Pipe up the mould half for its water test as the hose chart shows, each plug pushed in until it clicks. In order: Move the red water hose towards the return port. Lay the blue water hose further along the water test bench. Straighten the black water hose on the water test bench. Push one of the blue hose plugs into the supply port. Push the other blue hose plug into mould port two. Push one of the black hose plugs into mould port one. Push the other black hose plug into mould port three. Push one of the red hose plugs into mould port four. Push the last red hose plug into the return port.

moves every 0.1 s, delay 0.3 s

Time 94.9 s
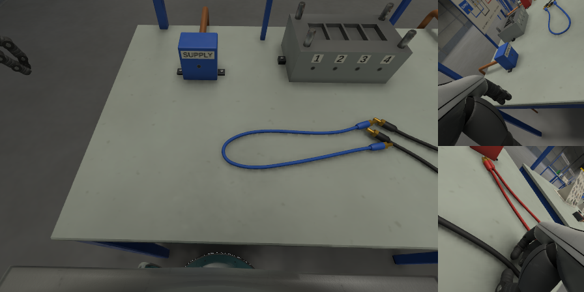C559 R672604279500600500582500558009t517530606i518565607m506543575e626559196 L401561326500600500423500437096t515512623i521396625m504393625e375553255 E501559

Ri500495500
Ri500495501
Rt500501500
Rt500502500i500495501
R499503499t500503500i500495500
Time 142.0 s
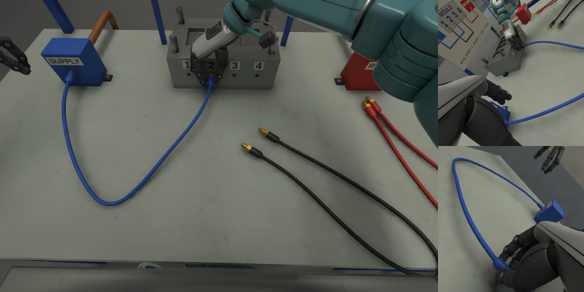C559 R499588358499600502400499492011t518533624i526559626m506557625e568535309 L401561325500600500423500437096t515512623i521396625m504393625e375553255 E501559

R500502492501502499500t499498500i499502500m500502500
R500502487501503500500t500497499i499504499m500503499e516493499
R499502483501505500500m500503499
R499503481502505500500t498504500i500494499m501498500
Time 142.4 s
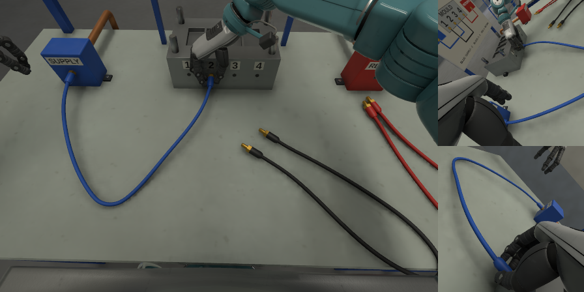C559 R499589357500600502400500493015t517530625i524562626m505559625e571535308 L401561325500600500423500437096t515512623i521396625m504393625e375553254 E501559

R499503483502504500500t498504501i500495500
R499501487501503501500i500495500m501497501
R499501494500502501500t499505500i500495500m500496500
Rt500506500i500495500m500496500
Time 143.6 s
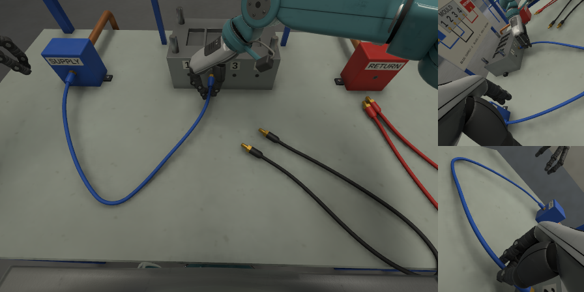C559 R498590349500600505400499502005t516535626i525556627m507554627e580532307 L401561326500600500423500437096t515512623i521396625m504393625e375553255 E501559

R502498508t505546474i492474488m497478486
R502499510i490476489
R501499512i490477489
R501499513i492476488
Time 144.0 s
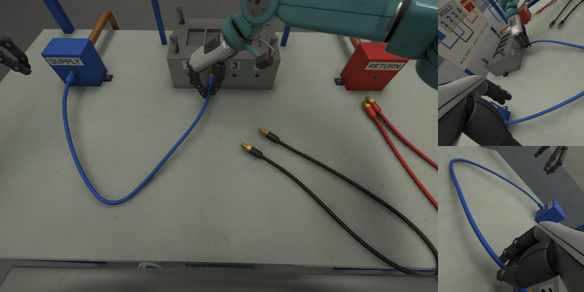C559 R498589349500600505400500502002t517536625i528553626m509554627e579532308 L401561326500600500423500437096t515512623i521396625m504393625e375553255 E501559

R502499514t505546473i491475488m497477485
R503498516
R503498518502501500500
R502499516
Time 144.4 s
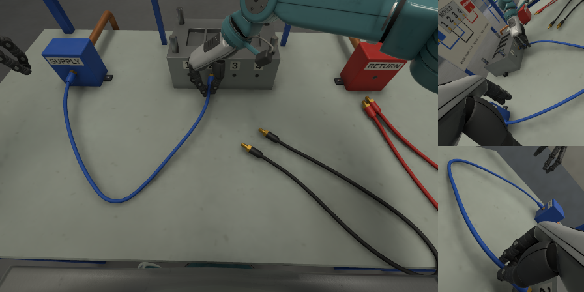C558 R498589351500600504400500501002t516537625i525554627m506554626e577533308 L401561326500600500423500437096t515512623i521396625m504393625e375553255 E501559

R502498515
hold
hold
R502498507
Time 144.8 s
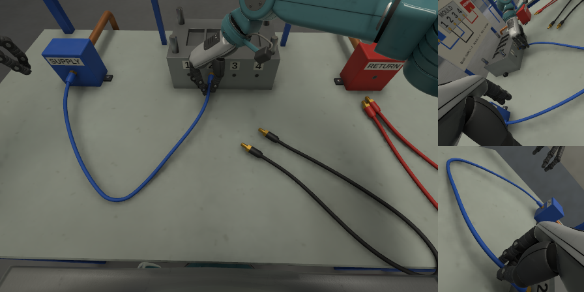C558 R498590352500600503400500501002t517537625i526555627m508554626e576533309 L401561326500600501423500437096t515512623i521396625m504393625e375553255 E501559

R502497501
R502497500e506492499
R501498499t505545474m496477486
Rt503535483i493482492m497484490
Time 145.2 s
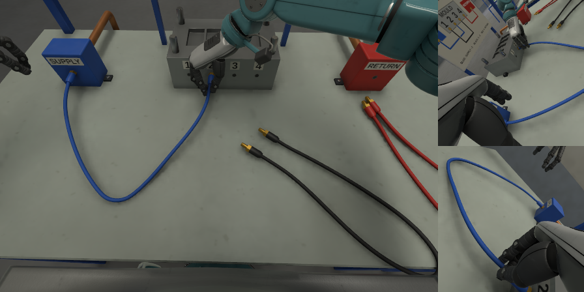C559 R498589351500600504400500502002t517537625i526555627m508554626e578532308 L401561326500600500423500437096t515512623i521396625m504393625e375553255 E501559

Rt500513494i497498498m499498496
Rt498495499i501509500m498507499
Rt498492500i505508499m498508499
Rt496491500i503508499m499508500
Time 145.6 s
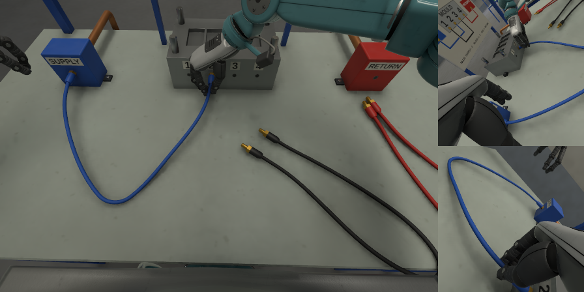C559 R499589350500600505400500502002t517538625i519555626m509555626e579531307 L401561326500600500423500437096t515512623i521396625m504393625e375553255 E501559

Rt498495500i501503499m500504500
Rt499499500m500501500
R500499500t500498500i499502500m500502500
R500493499t500496500i499504500m500504500
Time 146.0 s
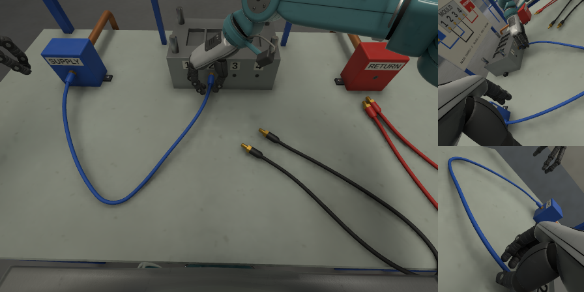C559 R498589350500600505400500502019t515530624i524564625m506564625e579531307 L401561326500600500423500437096t515512623i521396625m504393625e375553255 E501559

R500485499m500504500
R500478500t500497500
R500475501
R500478503
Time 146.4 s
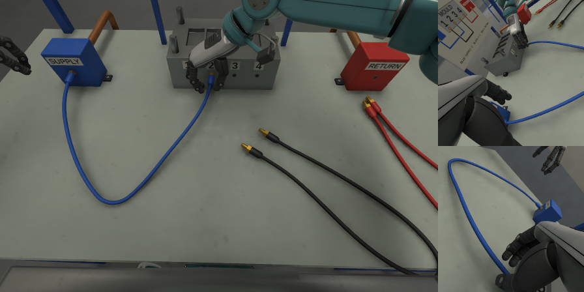C559 R498585350500600506400500502025t515527624i524567625m506567625e579529307 L401561326500600500423500437096t515512623i521396625m504393625e375553255 E501559

R500484503
R500492502
hold
R500500500
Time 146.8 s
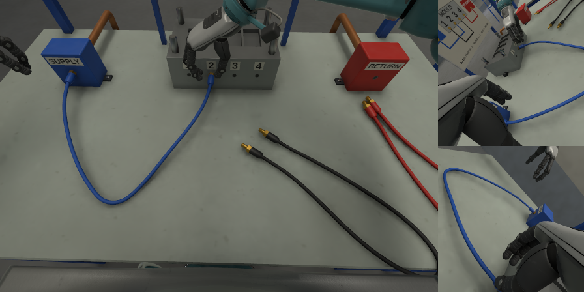C559 R498576351500600505400500502027t515526624i523568625m506568625e579525307 L401561326500600500423500437096t515512623i521396625m504393625e375553255 E501559

hold
hold
hold
hold
R499500499
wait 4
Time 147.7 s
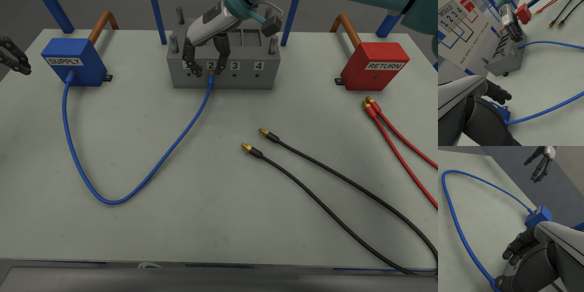C559 R498576351500600505400500502027t515526624i523568625m506568625e579525307 L401561326500600500423500437096t515512623i521396625m504393625e375553255 E501559

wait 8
R504501495500495500500
R508503489501491500500
R512504485502487500500e514502497
R514505481502484500500e515503497
R515506480502484500500e517505496
R515506479502484501500e517508496
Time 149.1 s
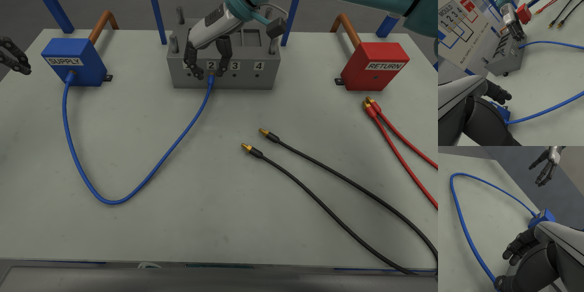C559 R501577348499600507400500493027t515526624i523568625m506568625e582526306 L401561326500600500423500437096t515512623i521396625m504393625e375553255 E501559

R514505479501483501500e514507496
R514505480501483500500
R515506480502483500500
R515506479502483501500
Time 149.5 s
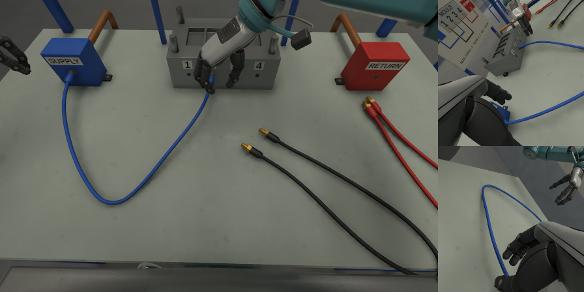C559 R507579339496599510405499469027t515526624i523568625m506568625e589528304 L401561325500600500423500437096t515512623i521396625m504393625e375553255 E501559

R515506479501484501500
R515506480501484501500
R514505480501483501500
R514505480501483501500e510502495
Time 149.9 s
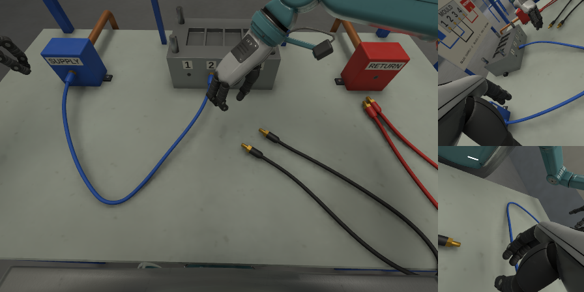C559 R513581330492599512416500446027t515526624i523568625m506568625e595532302 L401561325500600500423500437096t515512623i521396625m504393625e375553255 E501559

R515506480501484501500
R515506480501484501500
R512505484501487501500
R508503489501491501500
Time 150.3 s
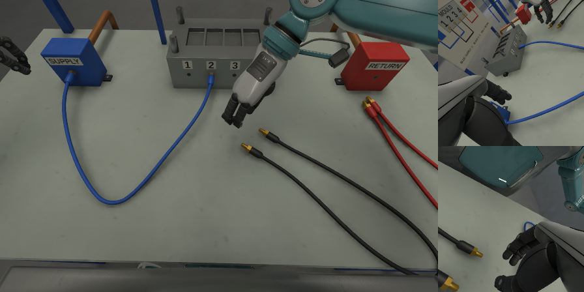C559 R519584322488599511432500427027t515526624i523568625m506568625e600533300 L401561325500600500423500437096t515512623i521396625m504393625e375553255 E501559

R504501494500495500500
hold
hold
hold
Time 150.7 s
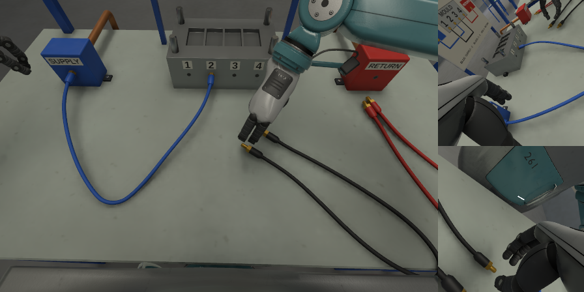C559 R524585315484598511446500416027t515526624i523568625m506568625e603535299 L401561325500600500423500437096t515512623i521396625m504393625e375553255 E501559

hold
hold
R501508496
R502516492500499501500
R502523489
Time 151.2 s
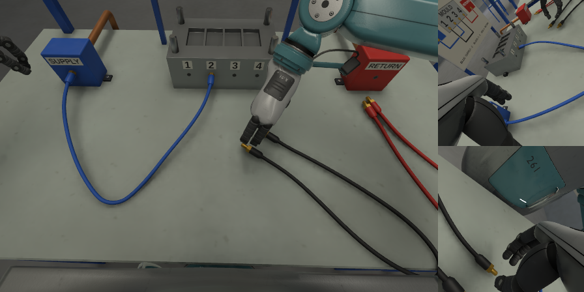C559 R524585315485598510446500416027t515526624i523568625m506568625e603535299 L401561325500600500423500437096t515512623i521396625m504393625e375553255 E501559

R502527489e505510496
R502524493
R501518498
R500510499
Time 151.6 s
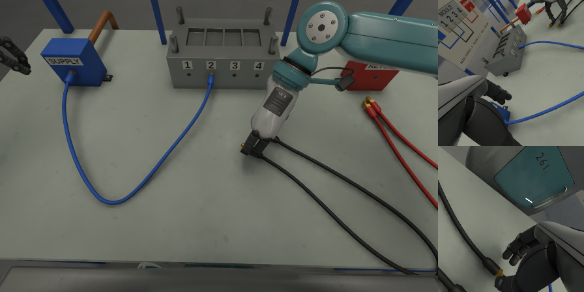C559 R525594311484598510447500415027t515526624i523568625m506568625e605539297 L401561325500600500423500437096t515512623i521396625m504393625e375553255 E501559

hold
R500503501t500506500i500497500m500495500
hold
Rm500495500
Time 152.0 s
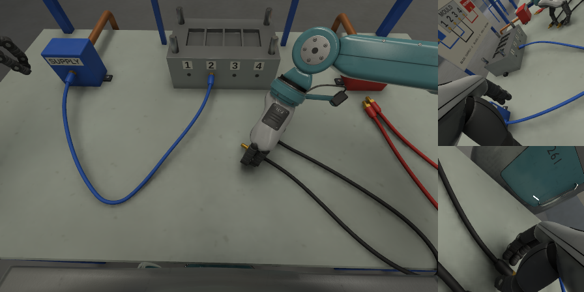C559 R525599310483598510447500415026t515526624i523567625m506568625e605541297 L401561326500600500423500437096t515512623i521396625m504393625e375553255 E501559

Rt500504500i500496500m500495500
Rt500504500m500495500
Rt500499500i500496500m500499500
Ri500495500
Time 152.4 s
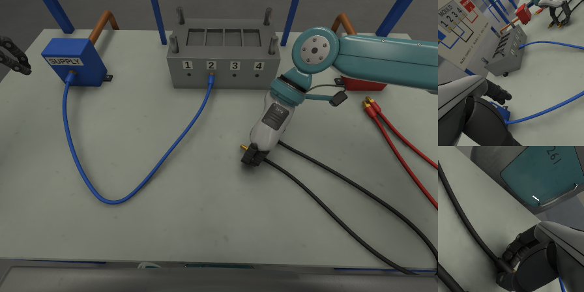C559 R525599310483598509447499415018t515531624i524566625m506562626e605542297 L401561326500600500423500437096t515512623i521396625m504393625e375553255 E501559

Ri500494500
Ri500494500
Ri500492500
Ri500491499
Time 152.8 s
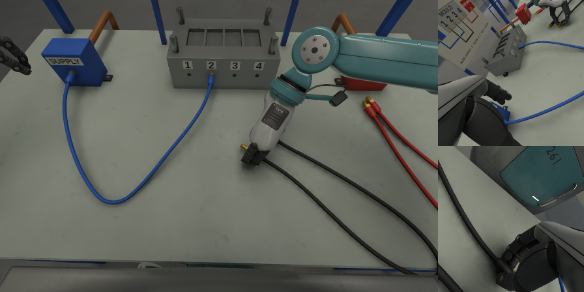C559 R525598310483598509447499415018t515530625i524564626m507562626e605542297 L401561326500600500423500437096t515512623i521396625m504393625e375553255 E501559

Ri500490499
Ri499489499
Rt501511497i498492497m500495498
Rt502520494i497489495m499491496
